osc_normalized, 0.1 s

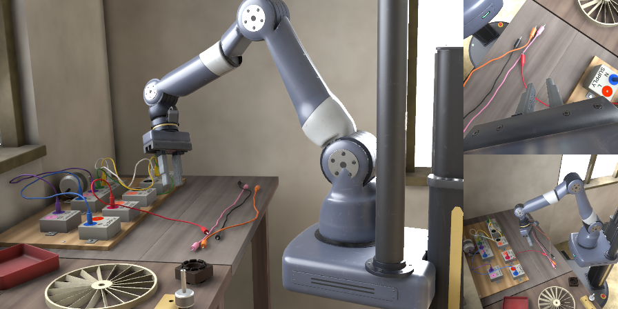R 484 71 115, -31 32 -90, 41 89 18, 24. Base. Camera -314 1203 458, 48 -86 -20, -88 -48 -4

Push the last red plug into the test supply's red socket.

[-0.043, -0.009, -0.032, 0.030, 0.099, -0.038, 0.57, 0.000, 0.000, 0.000]
